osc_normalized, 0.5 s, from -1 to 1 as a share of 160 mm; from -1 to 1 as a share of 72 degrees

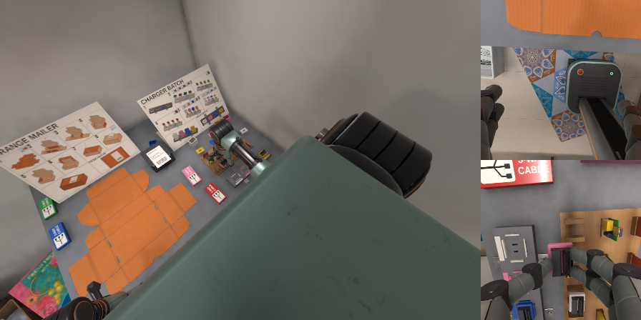R 447 -277 92, 4 0 -100, 100 0 4, 17, tips 0 -17 145, 12 17 146, -12 17 147. L 251 270 141, 0 0 -100, 0 -100 0, 126, tips 0 75 145, 12 -74 147, -12 -74 147. Base. Camera 100 -46 816, 36 -35 -86, -69 -72 0

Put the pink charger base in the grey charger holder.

[-0.398, -0.368, -0.084, 0.003, 0.003, -0.008, 0.96, 0.000, 0.000, 0.000, 0.000, 0.000, 0.000, 0.000, 0.000, 0.000, -0.002, -0.002, 0.001, 0.000, 0.000, 0.000, -1.00, 0.000, 0.000, 0.000, 0.000, 0.000, 0.000, 0.000, 0.000, 0.000, 0.000, 0.000, 0.000]
